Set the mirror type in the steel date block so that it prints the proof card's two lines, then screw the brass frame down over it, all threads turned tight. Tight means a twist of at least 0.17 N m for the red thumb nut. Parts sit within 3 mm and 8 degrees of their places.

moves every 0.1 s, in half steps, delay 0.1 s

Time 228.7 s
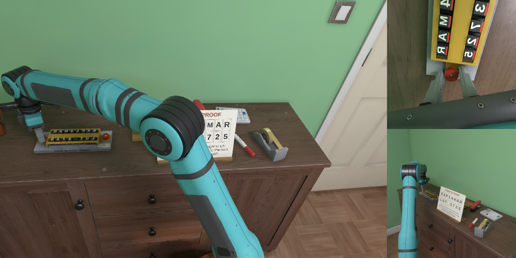C541 R380683432500600501557500418028

R501496498500538500493
R501496499500600500500
R501498498500624500500
R501498498500630500500
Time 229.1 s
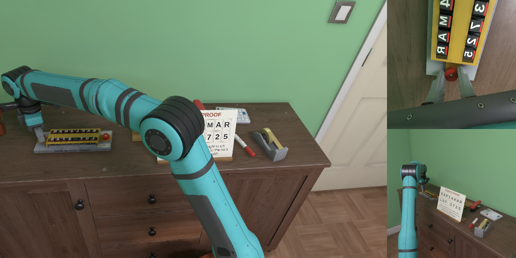C541 R380682432500600500541500409023

R503498499500630500500
R502498498500630500500
R502496498500614502500
R501496498501544502500
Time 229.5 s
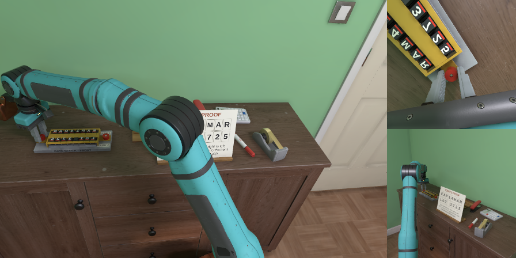C541 R380682432501600500466500406023

R501496497500462500505
R501496497500400500500
R501496497500376500500
R502496500500370500500
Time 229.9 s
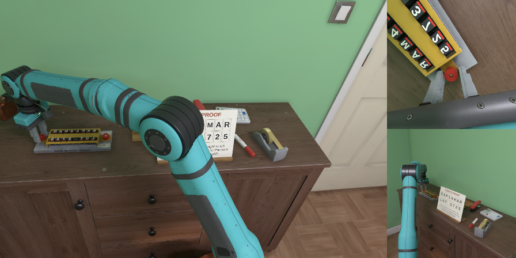C541 R380682432500600500484500401028

R502496500500370500500
R502498498500370500500
R503498499500386500500
R503496499500456500500
